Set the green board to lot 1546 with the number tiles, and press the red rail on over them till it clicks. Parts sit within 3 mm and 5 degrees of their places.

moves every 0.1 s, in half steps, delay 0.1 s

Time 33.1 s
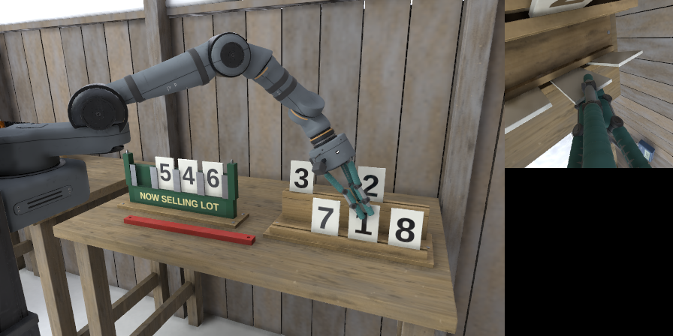C516 R571586457549585479587454516011e487494455

R500400500
R496386502
R489388505
R467396517
R440412532
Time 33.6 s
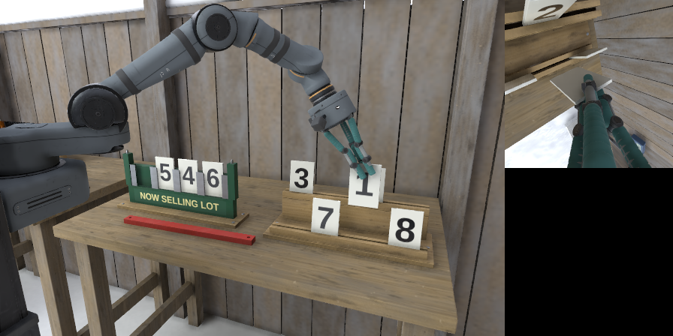C516 R569561458549585479587454516011e482482453

R410440549
R389464559e426440521
R383476562
R382478559
R381478561
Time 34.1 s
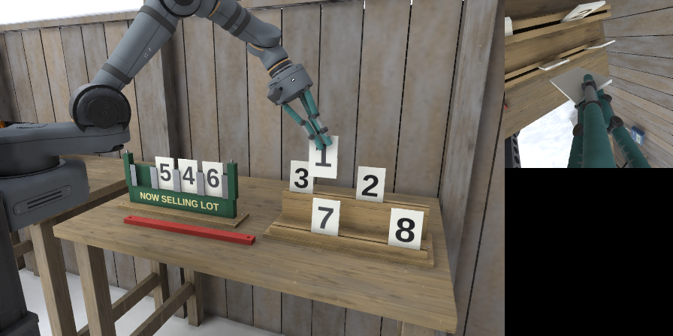C516 R540547473549585479587453516011e458462458

R383478562498502503500
R383480562
R381482561
R381484561
R380486562
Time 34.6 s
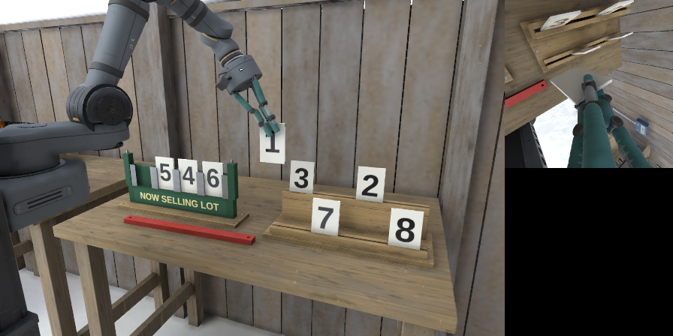C516 R509541489548585478587454516011e439455463

R382490563
R382492563
R381496561
R380498562
R380500562
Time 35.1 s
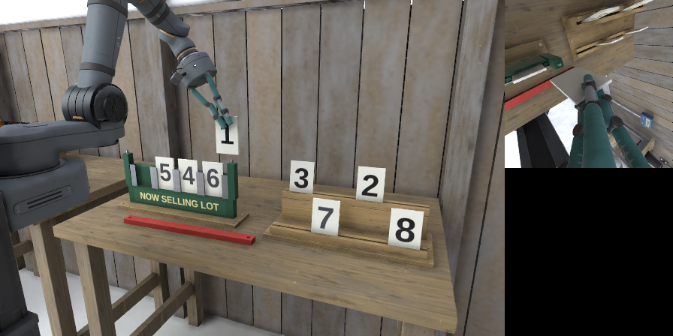C516 R477539506548585478588454516011e423453471

R380500562
R383500562
R383500562
R384502560
R384500560
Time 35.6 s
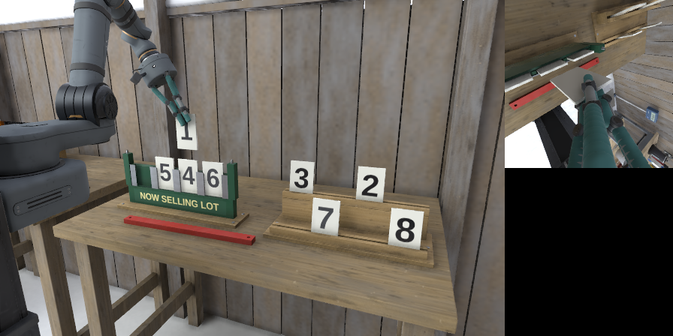C516 R445539523548585478588455516011e408455484

R384500560
R384502560
R390510554
R403520549
R434540535e464532543
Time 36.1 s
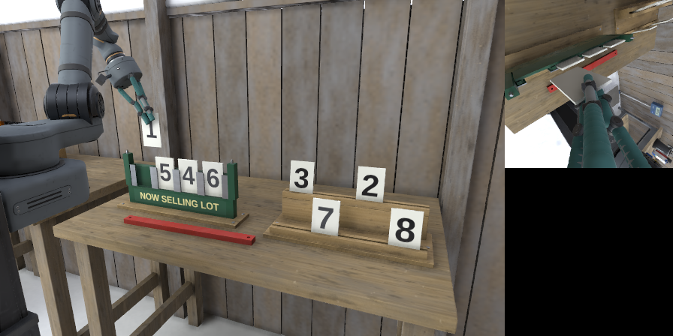C516 R415541538548585477588455516011e390461499

R462556521
R487552508
R499538502
R500520500
hold
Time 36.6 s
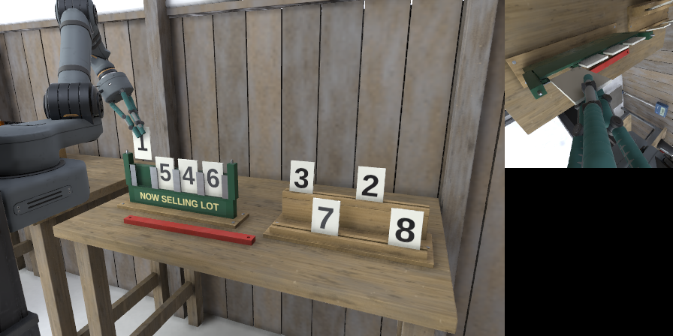C516 R410552541548585478588455516011e388466505

hold
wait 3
R501498498
hold
hold
hold
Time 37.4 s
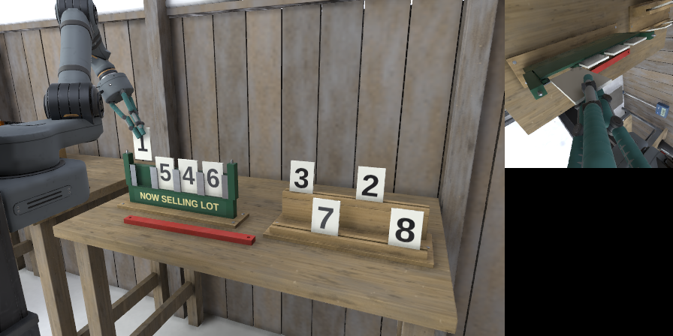C516 R410552540548585478588455516011e388466504

R498502496
R496506492
R496514492
R498520499
R500528500
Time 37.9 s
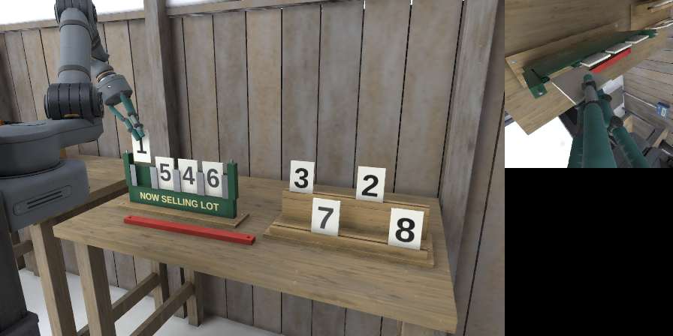C516 R409555539548585478588455516011e388466505

R500534500
R498546499
R498558499
R498564499
R498562499
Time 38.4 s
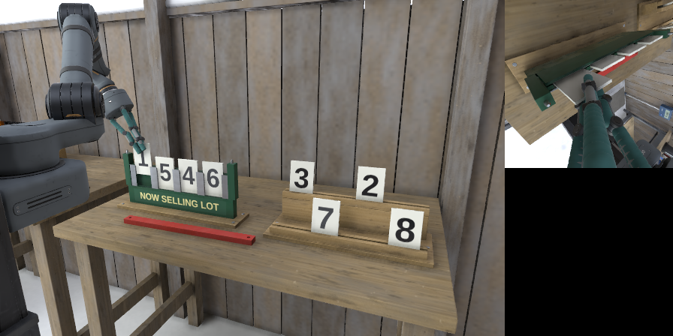C516 R409568540549585478587454516011e386472509

R499548497
R499530497
R499512497
hold
R499502497
hold
R499502497499500502540
